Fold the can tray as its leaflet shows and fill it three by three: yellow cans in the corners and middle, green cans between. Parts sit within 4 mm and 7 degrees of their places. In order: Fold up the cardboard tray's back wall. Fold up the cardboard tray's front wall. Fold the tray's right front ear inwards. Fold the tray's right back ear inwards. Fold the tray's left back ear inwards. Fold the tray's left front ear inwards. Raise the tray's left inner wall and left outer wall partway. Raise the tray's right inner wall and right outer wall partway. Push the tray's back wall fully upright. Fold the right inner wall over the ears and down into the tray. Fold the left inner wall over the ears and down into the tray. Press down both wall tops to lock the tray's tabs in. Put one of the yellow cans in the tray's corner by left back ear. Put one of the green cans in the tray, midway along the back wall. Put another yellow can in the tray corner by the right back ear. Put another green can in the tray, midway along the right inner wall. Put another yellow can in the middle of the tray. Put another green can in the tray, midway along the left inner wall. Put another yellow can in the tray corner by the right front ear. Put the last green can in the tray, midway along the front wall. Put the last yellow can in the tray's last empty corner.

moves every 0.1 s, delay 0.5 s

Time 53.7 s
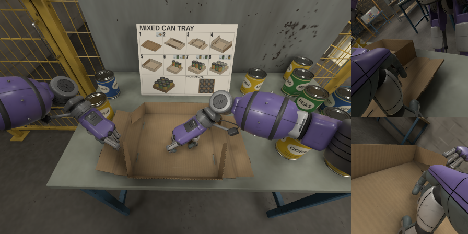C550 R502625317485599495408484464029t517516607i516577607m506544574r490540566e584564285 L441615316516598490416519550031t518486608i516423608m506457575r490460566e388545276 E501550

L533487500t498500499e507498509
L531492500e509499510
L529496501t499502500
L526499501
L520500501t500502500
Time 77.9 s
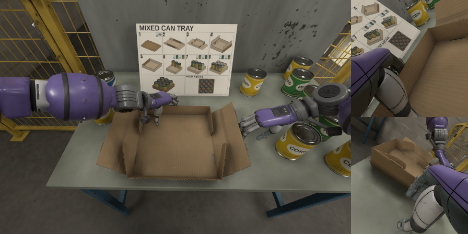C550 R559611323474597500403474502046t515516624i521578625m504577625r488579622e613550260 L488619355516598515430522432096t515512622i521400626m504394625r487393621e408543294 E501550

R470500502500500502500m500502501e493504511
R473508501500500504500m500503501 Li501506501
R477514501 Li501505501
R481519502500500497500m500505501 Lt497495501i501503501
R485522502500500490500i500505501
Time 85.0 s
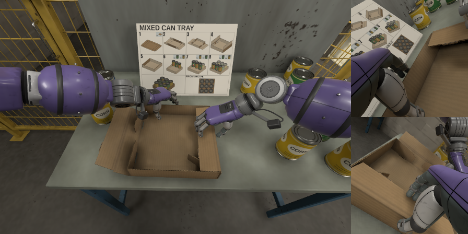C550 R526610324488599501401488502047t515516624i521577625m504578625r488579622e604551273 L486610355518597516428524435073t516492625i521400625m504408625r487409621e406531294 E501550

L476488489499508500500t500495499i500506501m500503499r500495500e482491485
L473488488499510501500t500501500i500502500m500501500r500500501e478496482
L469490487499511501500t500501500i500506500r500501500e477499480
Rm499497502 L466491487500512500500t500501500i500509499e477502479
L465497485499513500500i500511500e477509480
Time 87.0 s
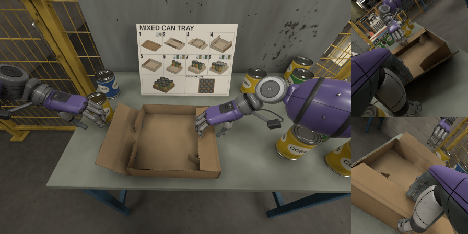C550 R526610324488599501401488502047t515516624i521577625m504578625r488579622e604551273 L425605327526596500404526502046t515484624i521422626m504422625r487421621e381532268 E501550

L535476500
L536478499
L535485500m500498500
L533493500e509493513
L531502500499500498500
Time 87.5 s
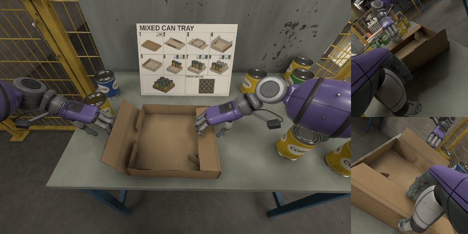C550 R526610324488599501401488502047t515516624i521577625m504578625r488579622e604551273 L436609326526597500404526503046t515484624i521422626m504423625r487421621e382532271 E501550

L527510500499500496500m500497501
L521516500500500499500m500495501
L518521500501500505500
R505505500499501500500 L514524500500500512500i500496500
R505500500499501504500 L509523500500500517500m500497501e517489518
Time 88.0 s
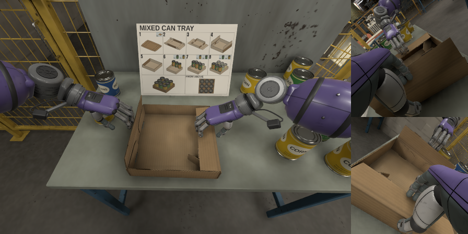C550 R526610324488599501401488502047t515516624i521577625m504578625r488579622e604551273 L454601326526597499404526503045t515484624i521422626m504425625r487421621e386528275 E501550

R506494500499501507500 L504515501501500514500i501495501m500497501e513491513
R508489500500501509500 Li500499500e505497505
R508491500500500510500 L498503500500500502500i500501500
R509494500500500509500m500501500
R504501501m501502499 Lm500500501
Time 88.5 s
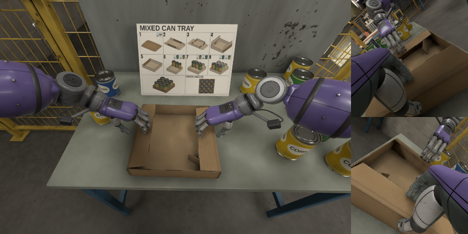C550 R526609324486599501401486502047t515516624i521577625m504578626r488579622e605551272 L463609325518598499402518503046t515484624i521424625m504422625r487421621e392527283 E501550

R496508501499500499500m501503499
R492512500499500493500 Lm500501500
R493513500500500490500m500503500e494494512 Lm500501500
R495513500500500488500
R497512500499500487500
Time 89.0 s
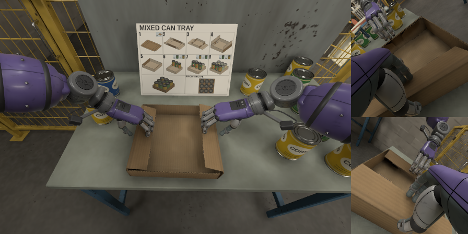C550 R529604324470595501405470503045t515516624i521577625m504575626r488579622e608552267 L464611325509600500400509503048t515484624i521422625m504420625r487421621e393526284 E501550

R499508500499500490500 Lm500502500
R500504500
Rm500499501
Lm500503500
Rm500498501 Lm500503501
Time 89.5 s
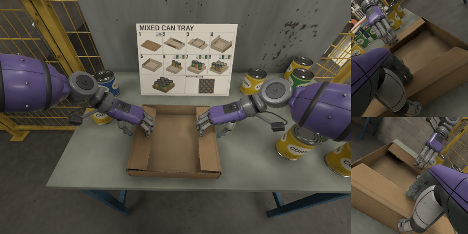C550 R526610324485599501401485503047t515516624i521577625m504579625r488579622e604550273 L464611325509600500400509503047t515484624i521422625m504420625r487421621e393526284 E501550

Rm500498500
R501504500500500499500 L498505500500500502500
R502509500500500497500m500498500 L497510499500500504500
R503512500499500493500 L497513499500500507500e505502505
R503511500499500489500 L497514499499500511500m500502500e509499508
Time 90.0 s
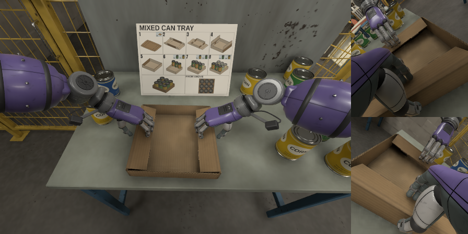C550 R526612324491600500400491503047t515516624i521577625m504579626r488579622e604550274 L464611325509600500400509503047t515484624i521422625m504421625r487421621e393526284 E501550

R503510500499500487500m500498500 L496513500499500514500e513493511
R504510500499500486500 L495510500500500515500m500502500e515490512
R505509500499500486500 L494509500500500514500e513492510
R506506500500500487500 L492507500500500514500e513492509
R508505500500500488500i501500501 L490506501500500513500e511493507
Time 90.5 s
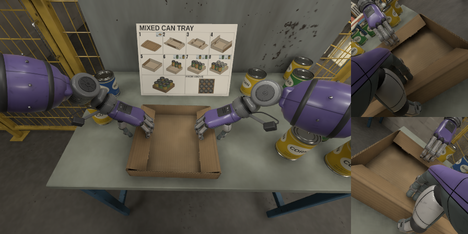C550 R527614324498600500400498503047t515516624i521577625m504578625r488579622e602550276 L463614325503600501400503503046t515484624i521422625m504423626r487421621e396526286 E501550

R510503500499500489500m501498501 L488504501500500511500e508494505
R513502499499500491500 L485503501500500509500e502497501
R517503499m500494500 L482504501i500504500r500501500e494503496
R518504499i500493500m500491499r500498500 L481504501i500507500m500510499e492506495
R515504499i500490499m500487498r500495500 L483504501i500511499m501514498r500506500e492505495
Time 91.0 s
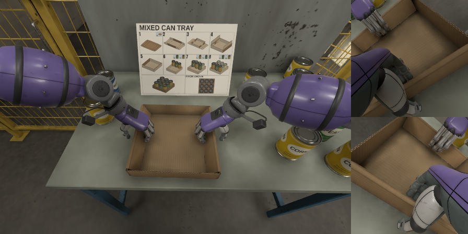C550 R530618324522598500402522503047t515516624i521578625m504578625r488579622e598547281 L461617325478598501402478503047t515484624i521422625m504422626r487421621e402521291 E501550

R514504500i500486499m500483498r500492500 L484504501i500515499m501518497r501509500e494504496
R515504500i500483499m501480497r500490499 L484504500i499518499m501521497r501511499e493505495
R515504500i500480499m501478497r500488499 L484504500i499520499m500523496r501513499e493504495
R515504500i499478499m501475496r501487499 Li499523499m500526496r500515499
Ri499476498m500473495r501485498 Li499525498m500528494r500516498
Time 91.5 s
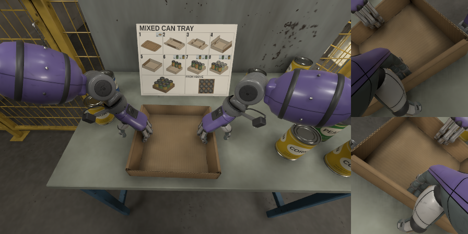C550 R533616324528596500404528502058t515516624i521588626m504589627r487585622e599545281 L457616326473596502404472504058t515484624i521411625m504411626r487414622e401522290 E501550

Ri499474497m500471494r501484498 Li500527498m501530494r501518498
Ri499472497m501469493r500483498 L484505501i500528497m501531493r501518497
Ri500471496m501468492r501482498 Li500529496m501531492r501518497
R517505500i500470495m501467491r501482497 Li499529495m501532491r501518497
Ri499469495m501466490r501482497 Li499530494m501533490r501518497
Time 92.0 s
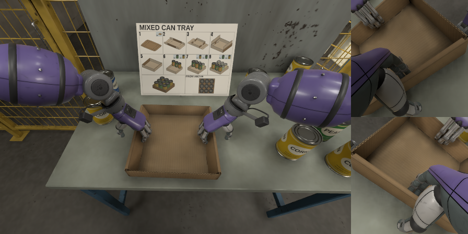C550 R533615323527596500404527501058t515516624i521589625m504589627r487585622e599545281 L457615325473596502404473504058t515484624i521412625m504411626r487414622e399523289 E501550

Ri499469494m501466489r501482497 Li499530494m501533489r501518497
Ri499470494m501467489 Li499529494m501531489r501516497
Ri499474494
Rm500476491r500491498
Rr500492499 Li499521495m500522492r500509499
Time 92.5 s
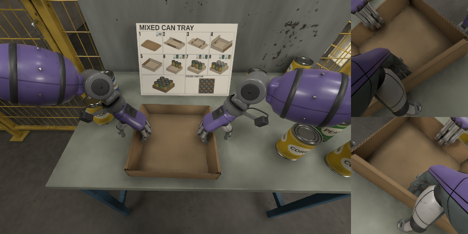C550 R532615323527596501404527501054t515516624i522584625m504585626r488581622e599545281 L458615325474596502404473504053t515484624i521417625m504416626r487419622e399523289 E501550

Ri499479495m500478492r500494499 Li499520496m500522493r500507499
Rr500495499 L483505501i500519496m500521493
R514505501i499480496m500479493 Li500519496m501521493r501506499
R513505500m500479493r500496500 L482505502i500519496m501520493r501505499e494504495
R514505500i500481496m500480493r500497500 Lm501520494e494504495
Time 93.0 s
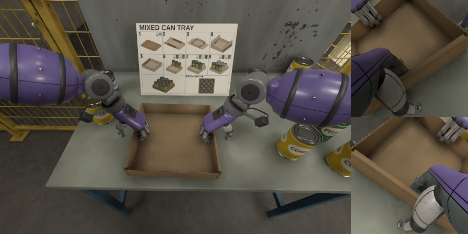C550 R533616323528596500404528501043t515516624i521575625m505574624r488573621e599545281 L457615325473596502404473504043t515484624i521426625m505426624r488427621e399523289 E501550

Ri500481496m500480494r500498500 L484504501i499518496m500519494r500504500
Rm500481494 Li499518497m500519495r500504500
Ri500481496r500499500 Li499517497m500519495r500503500
R511504500i500482496 L488506501m500519495r500503500
R504506501m501482494r501500500 L495507500m500519494e500508501
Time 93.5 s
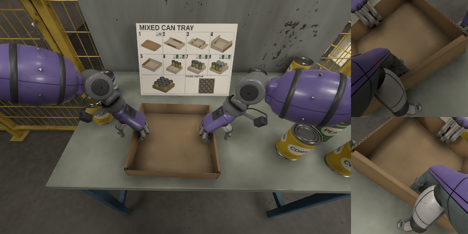C550 R533616323528596500404528502044t515516624i520575625m504575624r487574621e598545281 L456616326472596502404472504044t515484624i521425625m504425624r488426621e399524288 E501550

R496506501 L503507500r500503499e501511502
R489503501499501499500i500485497m501485495r500502500 L510505500500499502500i500514497m501515495r500500499e506507505
R486498501500501501500i500491498m500491497r500503500 L513500500500499499500i500509498m501510497r500496500e507502505
R487495500500500504500i500499500m500499500 L512495500500499496500i501501499m501502499r500495501
R491489500500500507500i500510502m500511504 L508489500500500494500i501490502m500490503
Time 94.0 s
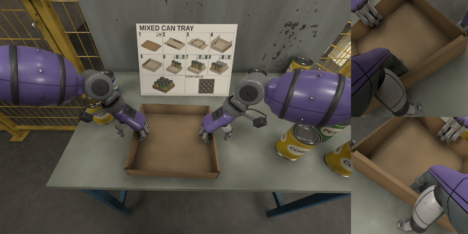C550 R533617323529596500404529502044t515516624i521575625m503574625r487575621e598546282 L456616325472596502404472504044t515484624i521425626m504425625r488425622e399525289 E501550

R498479500500500508500i500515503m500516505 L501480500500500493500i500485502m500484504
R505474500500500507500i500513502m500514503 L494475500499500493500i500487502m499486503
R512475500501500505500i500508501 L488475501499500494500m500492502
R517480499500500504500 L483480501500500496500m500497501
R520489499500500504500 L480490500500500497500
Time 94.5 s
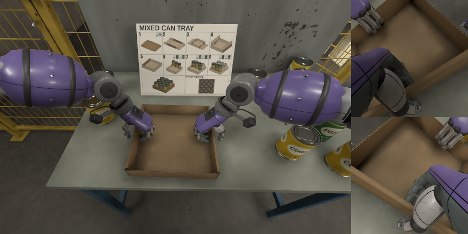C550 R526616323526597499404526502030t515516624i521562623m504561621r488577621e595547284 L463616325474597501403474503030t515484624i521438623m505439621r488423622e400527290 E501550

R518497500 L482497500
R510501500 L490500500499500499500
hold
hold
hold
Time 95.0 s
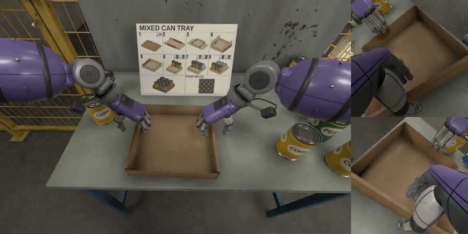C550 R531604323516599500401516503047t515516624i521577625m504577625r488578621e603543277 L458604325485599501401485503046t515484624i521423625m504423625r488422622e391526282 E501550

hold
hold
R500500499
hold
hold
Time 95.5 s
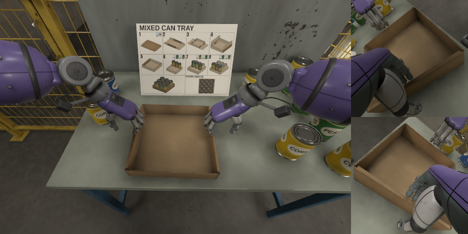C550 R535604323514599500401514503047t515516624i521578625m504578625r488578621e604543276 L454604325486599500401486503046t515484624i521423625m504423625r488422622e390526280 E501550

R500505499 L498505501
R500510498500501500500 L497510502500501500500
R500510499 L497511501
R501509499m500501501 L499510500
R501510499499500500500 L498511500
R502511500m500503503 L498512500i500497501
L497512500m500498500
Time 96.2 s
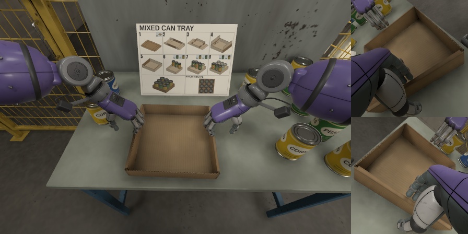C550 R535606323514599500401514503047t515516624i521578625m504578625r488578621e604544275 L454606326486599500401486503046t515484624i521423625m504423625r488422622e390527280 E501550

Rm500507505 Li500495502m500497501
Rm499508505 Li500494502m499496501
Rm499509505
Rm499511506 Li499492501
R503509500m499512506 Lm500496501
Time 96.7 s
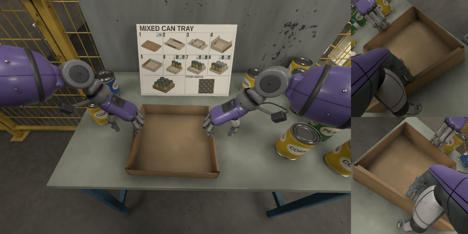C550 R534608323512599501401512504045t515516624i521578625m504573622r488578621e604545276 L454607327488599501401488504044t515484624i521426624m504425625r488422622e390528281 E501550

Rm499513506 Li500491501
R503508500m499515506 L497510500i500490501m500496501
R503501500498500499500m499516506e501495501 L497503500500500502500i500490502m500496502
R503492500499500501500m499516505 L497493500500500500500i500490502
R504483500499500506500m500515503 L496483500500500494500i500491501
